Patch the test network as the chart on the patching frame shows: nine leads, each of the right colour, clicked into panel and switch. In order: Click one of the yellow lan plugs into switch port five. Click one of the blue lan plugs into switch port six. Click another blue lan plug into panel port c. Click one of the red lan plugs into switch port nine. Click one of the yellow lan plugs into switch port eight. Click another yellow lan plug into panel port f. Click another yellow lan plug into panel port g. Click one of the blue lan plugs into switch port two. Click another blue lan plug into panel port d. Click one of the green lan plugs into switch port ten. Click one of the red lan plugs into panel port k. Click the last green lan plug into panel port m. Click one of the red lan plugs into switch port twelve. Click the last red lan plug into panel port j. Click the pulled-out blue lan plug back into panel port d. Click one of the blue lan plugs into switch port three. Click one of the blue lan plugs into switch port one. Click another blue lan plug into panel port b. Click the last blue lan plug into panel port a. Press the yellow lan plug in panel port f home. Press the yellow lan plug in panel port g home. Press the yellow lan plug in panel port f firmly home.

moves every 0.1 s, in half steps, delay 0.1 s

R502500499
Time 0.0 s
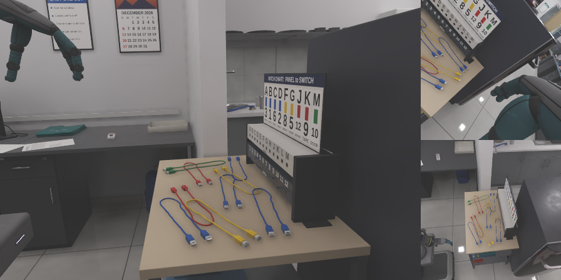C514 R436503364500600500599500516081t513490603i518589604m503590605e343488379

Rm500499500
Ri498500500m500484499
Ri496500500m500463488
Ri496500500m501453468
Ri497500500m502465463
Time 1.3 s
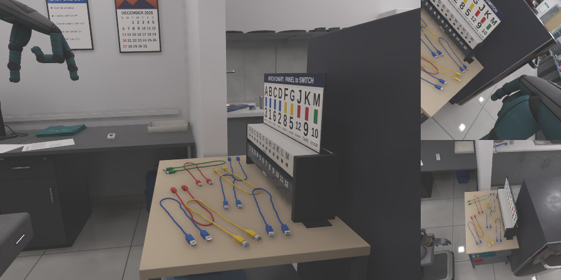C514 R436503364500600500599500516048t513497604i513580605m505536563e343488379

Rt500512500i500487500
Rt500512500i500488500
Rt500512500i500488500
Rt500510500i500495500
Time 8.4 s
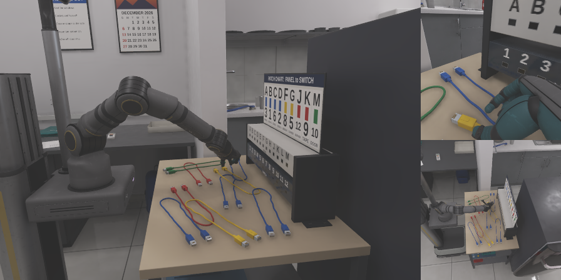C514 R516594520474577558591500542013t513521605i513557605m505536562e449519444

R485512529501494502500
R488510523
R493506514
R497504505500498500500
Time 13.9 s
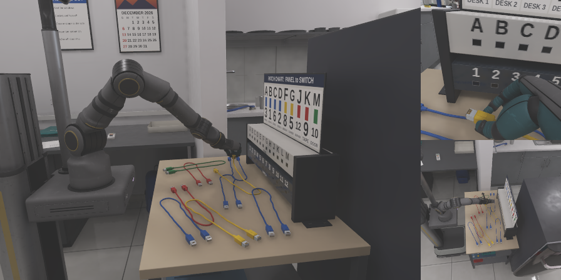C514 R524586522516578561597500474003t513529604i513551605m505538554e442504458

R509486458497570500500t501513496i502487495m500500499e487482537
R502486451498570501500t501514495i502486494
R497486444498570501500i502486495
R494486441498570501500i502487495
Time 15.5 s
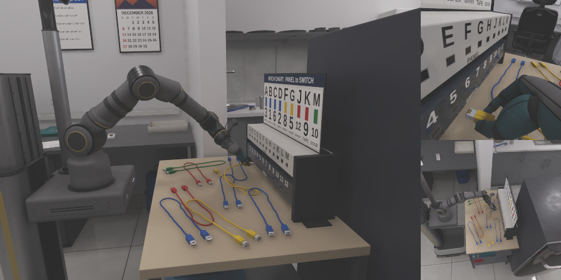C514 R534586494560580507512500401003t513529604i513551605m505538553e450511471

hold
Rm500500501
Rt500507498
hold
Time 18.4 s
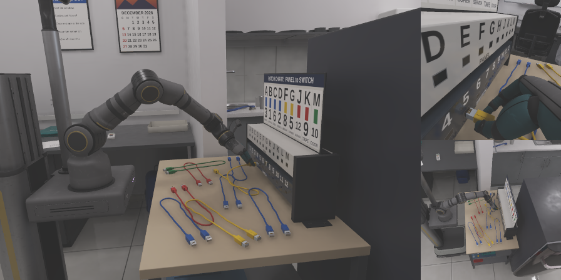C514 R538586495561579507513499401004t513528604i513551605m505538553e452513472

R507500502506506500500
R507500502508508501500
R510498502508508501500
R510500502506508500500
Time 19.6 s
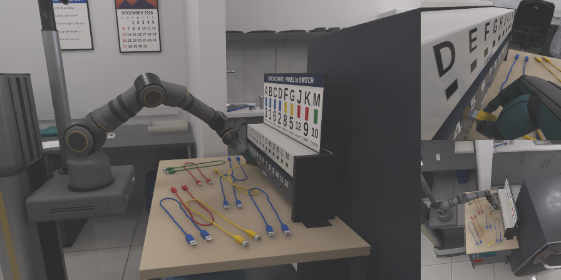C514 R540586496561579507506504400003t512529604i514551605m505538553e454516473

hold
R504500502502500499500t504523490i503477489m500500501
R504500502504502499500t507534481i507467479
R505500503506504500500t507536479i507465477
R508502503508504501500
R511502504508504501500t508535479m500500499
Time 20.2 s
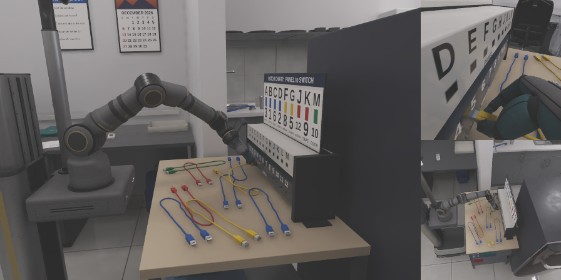C514 R541586496561579507504506400001t511530604i513550605m505538553e454516473

R512502505508504501500
R515502505506506500500
R515502505506506500500
R517502507508506501500
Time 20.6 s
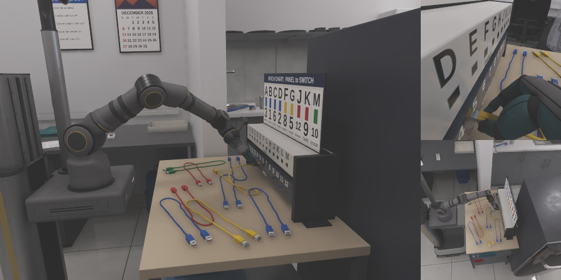C514 R541586496561579508501510400001t510531603i513551605m505537552e455517473

R518502508508506501500
R521502509508506501500
R522504510507508499500t509534479i508465478
R519504510506506500500
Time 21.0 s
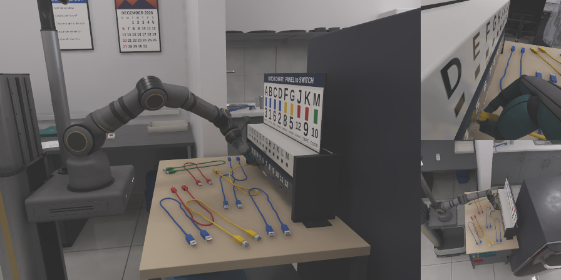C514 R543586496561579509497513401000t508532603i513551605m505537552e456518473

hold
hold
Rt511531481
hold
hold
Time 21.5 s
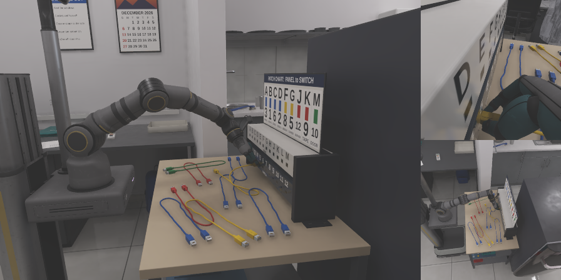C514 R543586496561579508494515401000t506533602i513552605m505537552e457520474

R505504506t507517493i504479492
R501504504t501500500i500499500
R502504506t500499500i500501500
R501502504t500498500
R486490499t500498500i500500499
R467474489501494502500t500497500i500500499
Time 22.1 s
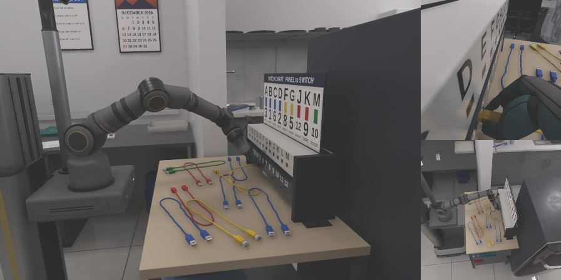C514 R544586497561579508494515401002t506532602i512557606m505537552e456520474

R449462468499480514500t502492501i500502499m500499504e459438446
R439460447497462527500t504492502i500503500m500500505
R448472431491444539500t505493502i500502500m500500505
R463488426488434544500t504496501i500499500m500500505
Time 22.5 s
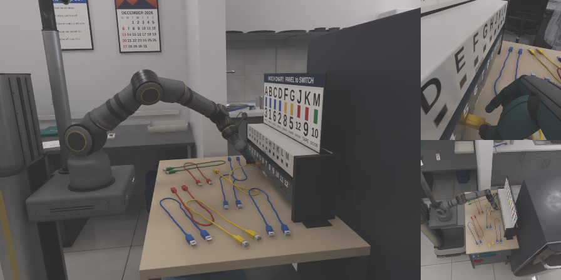C514 R537582494556582513502515401009t508526603i512559605m505537555e451512468

R477500427482428547500t503498501m500500504
R487506430478426548500m500499503
R488508431474426546500m500500502
R491508431470426545500m500500502
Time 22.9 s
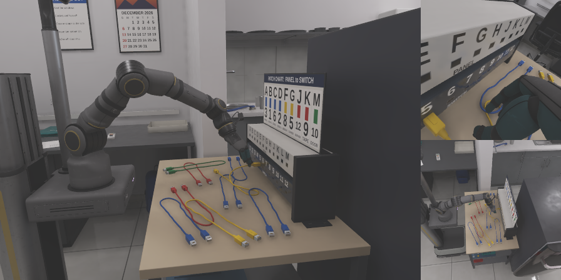C514 R531581483528594522535511407013t512522604i512558605m505536560e445507457

R489510433466426540500
R489512435462428535500
R488512437459428532500
R485512436455428528500
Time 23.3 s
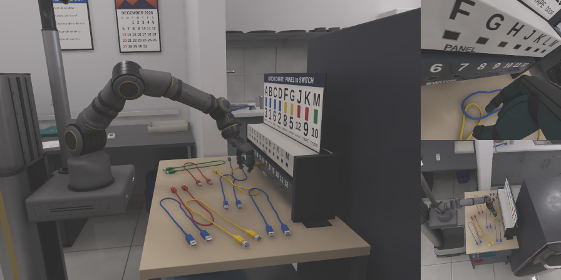C514 R529583472499600510566508426013t512522604i513558605m505536562e444508451

R485512436453428525500
R483512438450430522500
R483512438448432516500
R481514438447432512500e474484488
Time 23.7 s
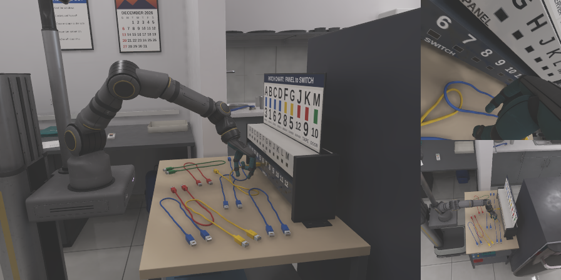C514 R526585461486597482589504455013t512522604i513558605m505536562e442507449

R480514440447434506500
R479518442450436503500
R481524448456444498500
R483532456463454497500
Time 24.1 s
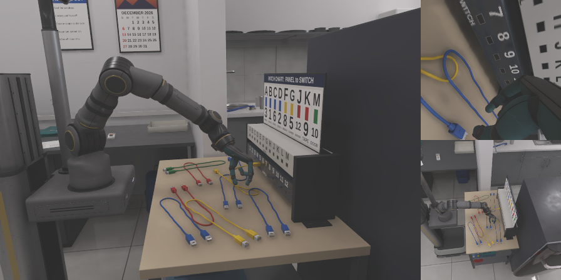C514 R523587450494587451599501489013t512522604i513558605m505536562e438504447

R488540471476468497500
R493540485
R498530494494492500500
R499518498
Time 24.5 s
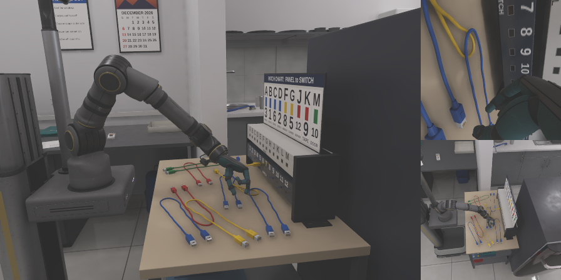C514 R521592444507578437599499510013t512522604i513558605m505536562e436504446

hold
hold
hold
R498506504
R495514507499498498500
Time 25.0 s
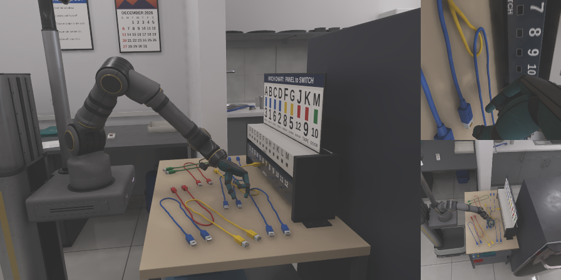C514 R521594444507577437599500511013t512522604i513558605m505536562e437505446

R494524508
R494530508
R495528504
R497522503
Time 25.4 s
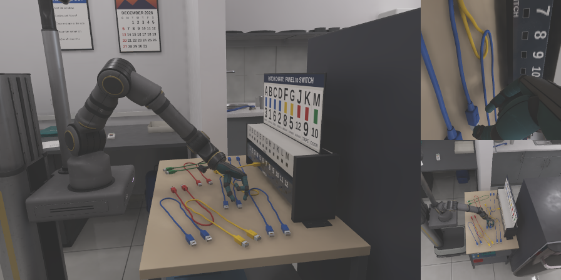C514 R520598445508576436599499512013t512522604i513558605m505536562e439506446

R498514501
hold
hold
hold
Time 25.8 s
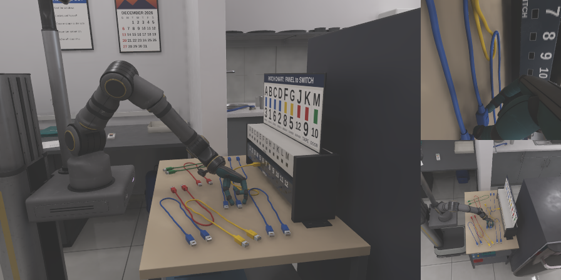C514 R520600446509576436599499512013t512522604i513558605m505536562e440507445

hold
R502500499t500505500i500496500
hold
Rt500505500i500496500
R502500499t500505500i500496500
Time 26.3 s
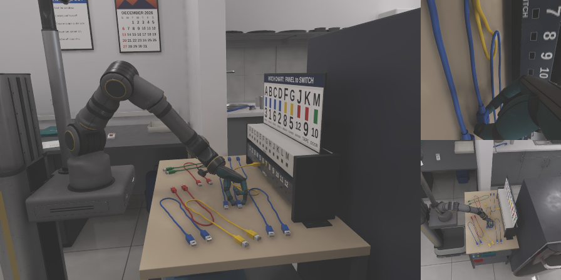C514 R520600446509576436599499512007t512526605i513555605m505536562e440507445

Rt500504500i500496500
Rt500505500i500495500
Rt501503499i501497499
Rt501507498i501493498m500500498
Rt502511496i502490496m500500497
Rt501510496
R500496500t501513496i502487496m500500497
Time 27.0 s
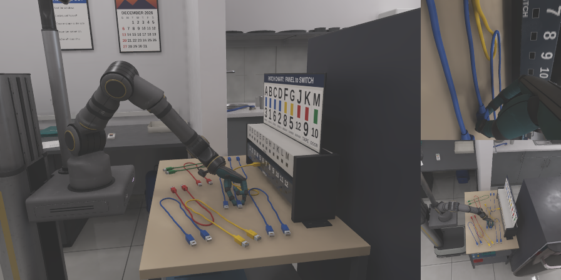C514 R520600446509576436599499512002t513529605i513552605m505537561e440508445

R501480502498500501500t501515495i502486495e492492499
R501460504498496501500m500500497
R502442517498480501500i502485495
R502434533498462501500m500500497
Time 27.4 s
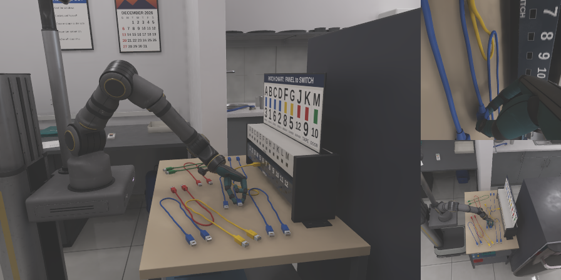C514 R520598446508576436599499512002t513530604i513551605m505537558e439506445

R504444547500446503500
R504458554501438502500
R506472559501432502500m500500498e464482492
R504480557501430502500
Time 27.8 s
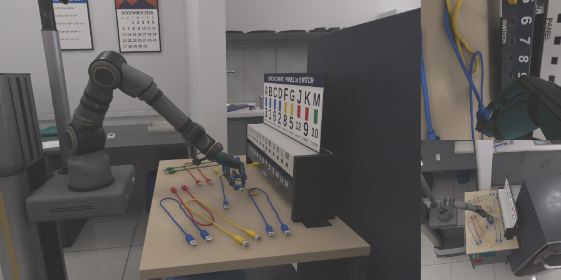C514 R521589452523576439593500536002t512530604i513551605m506537555e432500448

R506484556501430502500
R506484556501430502500m500501499
R509484556501430502500
R509484556501430502500
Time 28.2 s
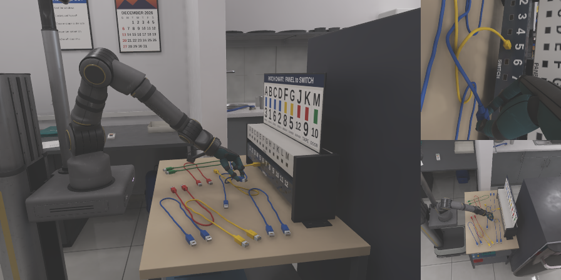C514 R523586462543577452574501568002t512530604i513551605m506537553e427499445

R510484555501430502500
R509484553501430502500
R510484552501430502500
R512484553501430502500e526534475
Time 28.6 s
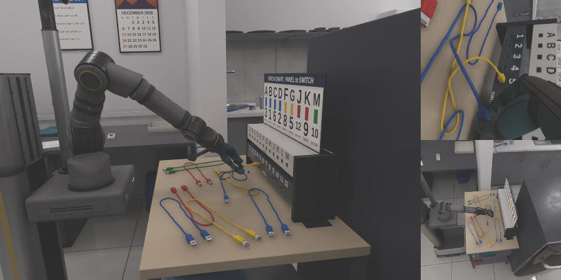C514 R525583472558577475539501592002t512530604i513551605m506538553e428503437

R517488554501430502500e539538485
R524496553501434502500e552544493
R538512544501446502500e564552501
R548526535500462500500
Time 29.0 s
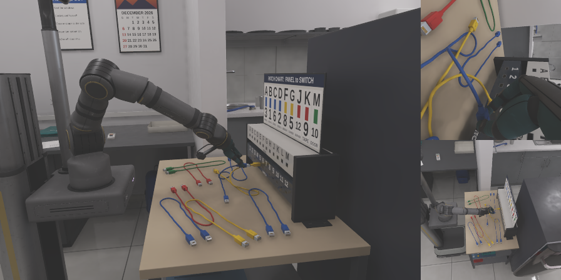C514 R527581480563578495506501600002t512530604i513551605m506538553e432507436

R548532522500478500500
R540530513
R525520505
R513510502t503515495
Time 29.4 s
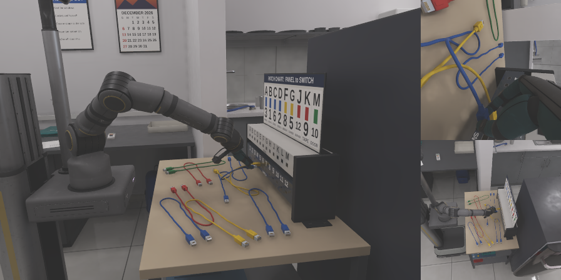C514 R534586485562578506489501599002t512530604i513551605m506538553e442515437

hold
hold
hold
R503498500
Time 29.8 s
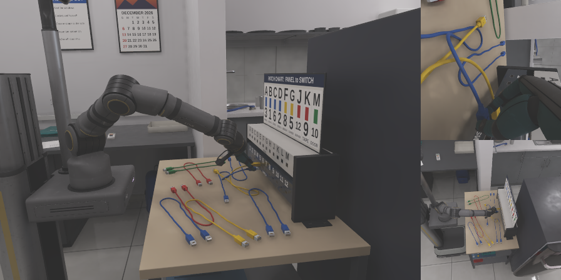C514 R536587486562578506489501599002t513530604i513551605m506538553e443517437

R506498500
R510496502
R511496501503502500500
R513496502
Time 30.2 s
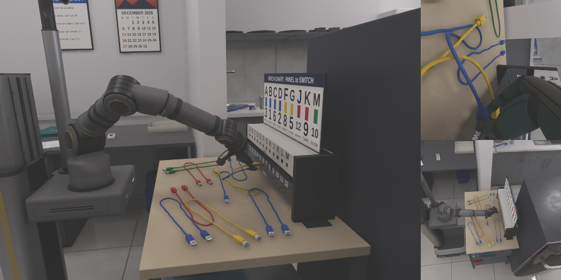C514 R537587486562578506489501599002t513530605i513551605m506538553e444517438

R513498500
R514498501
R513498502
R511498501497498500500
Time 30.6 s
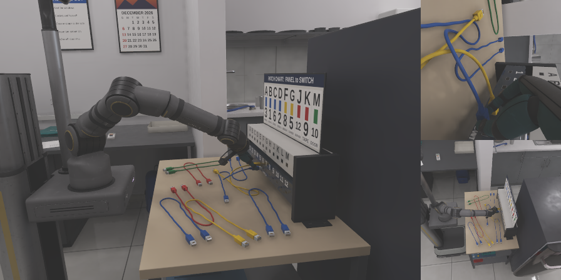C514 R539586486562578507490499599002t513530605i513551605m506538553e445518438

R510498499496496501500
R507500499494494500500
R509500498494492500500
R509500498493492498500
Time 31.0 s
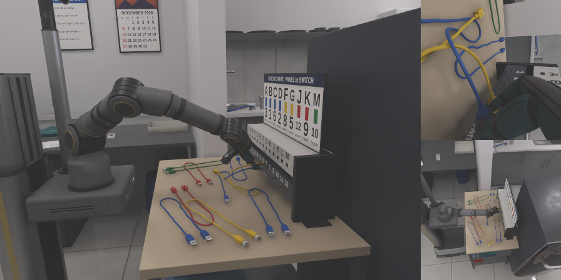C514 R540586486562578507488502599002t513530605i513551605m506538553e446519439

R511500498493492498500
R511500498494492500500
R513502500494494500500
R510502499
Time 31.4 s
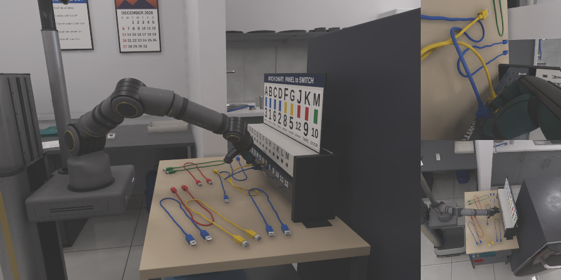C514 R541586486562578507482505598002t514530605i513551605m506538553e448520441

hold
hold
R507500499t499515495
hold
hold
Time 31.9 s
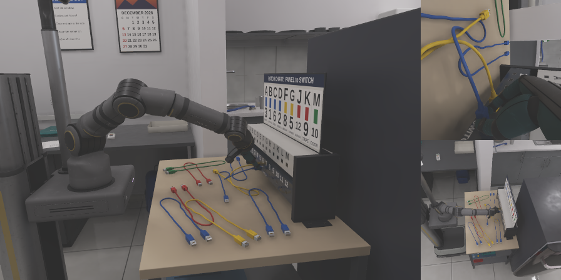C514 R542586486562578507482506598002t515530605i513551605m506538553e448520441

R507500499499498498500t500524489i504476489m500500501
R507500496496494498500t503535479i508466479
R509500498494492500500t503537478i508464477
R511502498493490498500t503536478i507463476
R514500498493492498500m500500499
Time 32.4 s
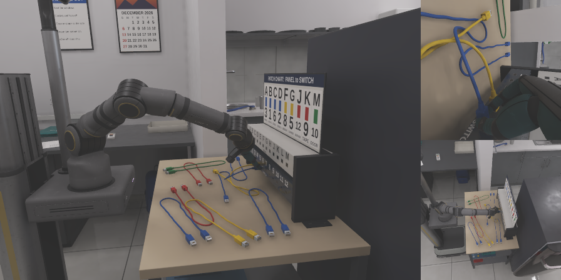C514 R542586486562578507479508598001t515531604i513551605m506538554e449520442

R516500497493492498500t502536478
R519502497492492499500
R520502496492492499500
R521502497492492499500
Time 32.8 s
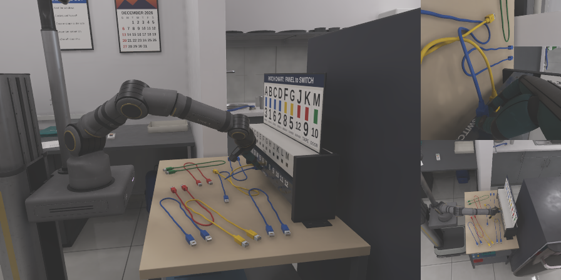C514 R542586486562578508474511596000t516532604i513552605m506538553e450521443

R523502496492492497500
R523502496492492497500t502535477i508463476
R520502496492492497500
R520502496493494498500
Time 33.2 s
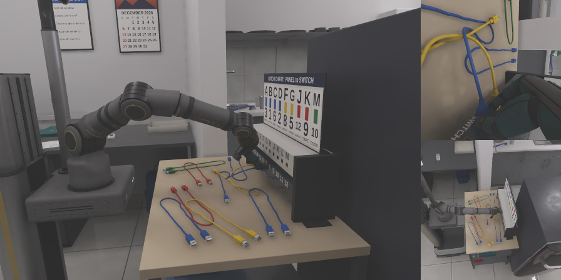C514 R544586486562578508469515594000t517533604i513552605m506538553e452522445

R517504496496496498500t499533479
hold
Rt498531481
hold
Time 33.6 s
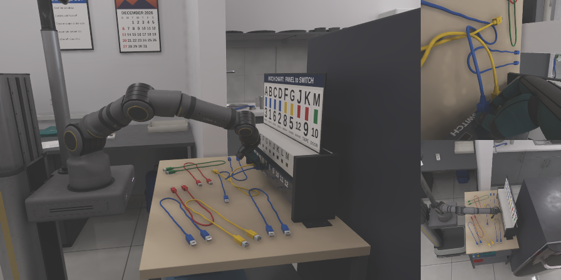C514 R545586486562578508466518592000t520535602i513554606m506538553e453523446

hold
R507504496t497516492i504477491
R503504495t499500500i500499500
R505504496t500499500i499501500
R503502497t500498500i499501500
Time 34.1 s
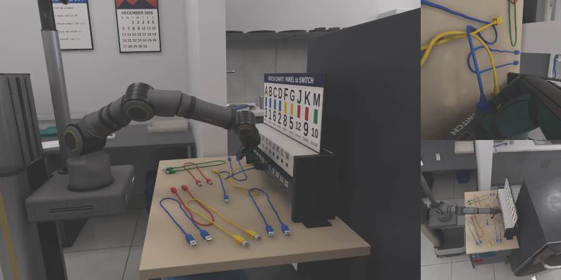C514 R545586485562578508466518592000t520535603i513556606m506538553e453523446

R485490497500502500500t500498500i500500499
R463474497500506500500t500497500i500501499
R437464485503526500500t497491501i500503499m500499504
R420464474506548500500t495490502m500500505
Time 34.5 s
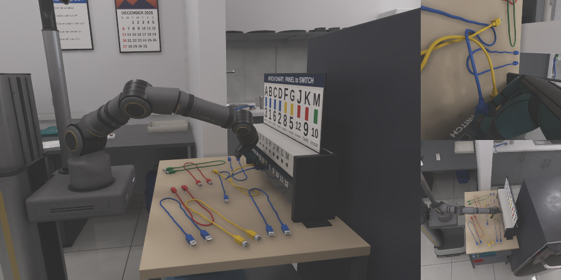C514 R542584485562578506468518593004t520532603i513558605m506538553e451520445

R422478462508568501500t494492502i500501500m500500506
R435496455508580501500i500498500m500500505
R450508451508586501500t497498500i500497500m500499504
R457514450509588498500m500500502
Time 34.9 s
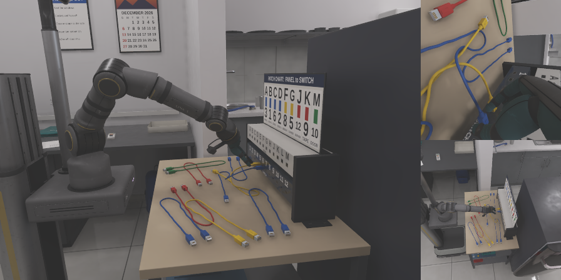C514 R531580479561578487503514599013t514523605i513559605m506537560e437506443

R461514449509590498500t499499500m500500502
R461514449509590495500
R464514449508590493500
R463512448506590492500
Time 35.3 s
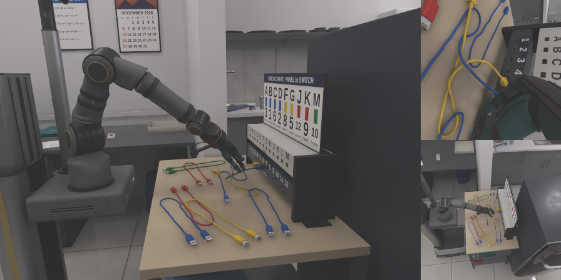C514 R524583471550578464549509587013t513522605i513557605m506537562e428497449

R464510446506590492500e485472584
R466508448505590490500e492482567
R466510445503588492500e502494546
R466516448502586493500
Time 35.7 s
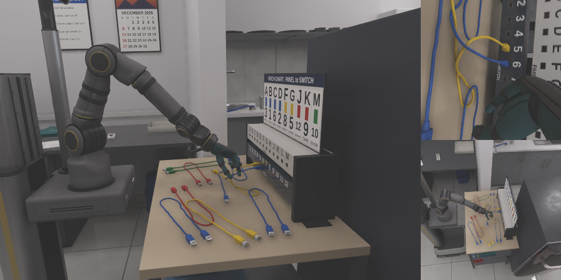C514 R518585462532578447584503554013t513521605i513557605m506537562e426493461

R468522454500576494500
R473532463500564497500
R483538475499544498500
R493542485499526498500
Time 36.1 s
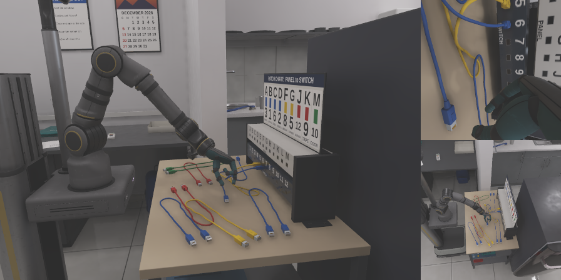C514 R512589454509578438599499513013t513521605i513557605m506537562e429494465

R498532494
hold
R500506500500502500500
hold
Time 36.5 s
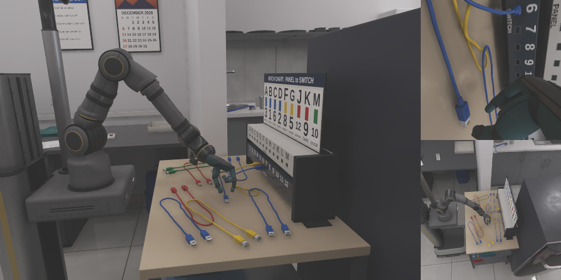C514 R512593453506578437600499508013t513521605i513557605m506537562e433496464

hold
R502500499
R500502500
R500508503
R498516507501502502500
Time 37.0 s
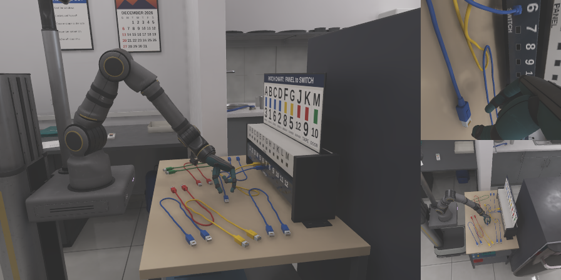C514 R512593453506578437600499508013t513521605i513557605m506537562e433496464

R498526510500504503500
R498532510
R498532507
R500526503
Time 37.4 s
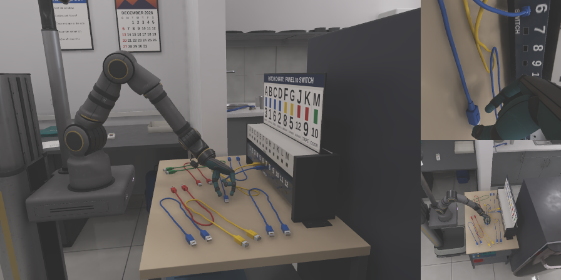C514 R511597455504578437600500506013t513521605i513557605m506537562e436498464

R501518502
hold
hold
R500500500
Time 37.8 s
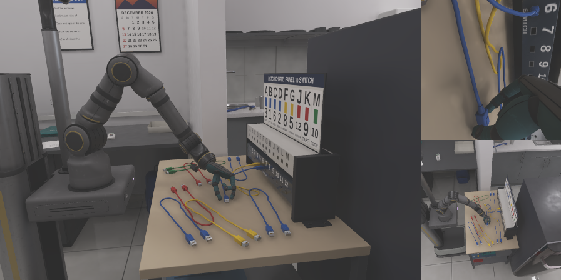C514 R511600455504578437600500506013t513521605i513557605m506537562e438500464

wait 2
Rt499505500i500496500
hold
R500498500t500505500i500495500
Rt500505500i500495500
Rt500505500i500495500
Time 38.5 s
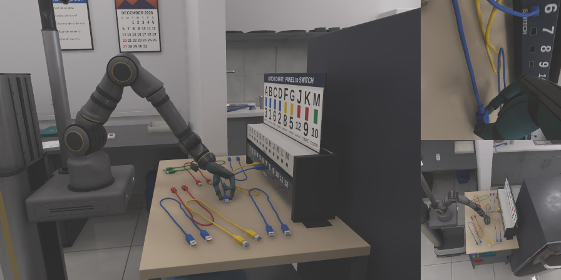C514 R511600455504578437600500506007t513526605i513554605m506537562e438499464

Rt500501500i500498500
Rt501504498i501496498
Rt501508497i502492497m500500498
Rt501511496i502490496m500500497
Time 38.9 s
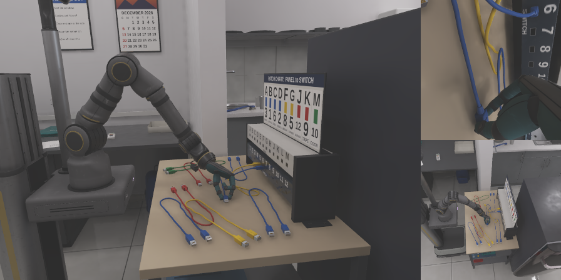C514 R511600455504578437600500506004t513528605i513551605m506537562e438499464

hold
R500496500t501512496i501489496m500500497
R500480500t501513496i501487496
R500458506502496499500i502487495m500500497
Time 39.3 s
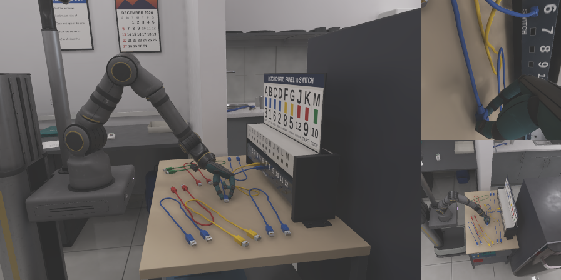C514 R511599455504578437600500506003t513529604i513551605m506537558e438499464

R504432523503480500500t501514495
R508418546503462500500m500500497
R511420565501444502500
R514432578500436500500
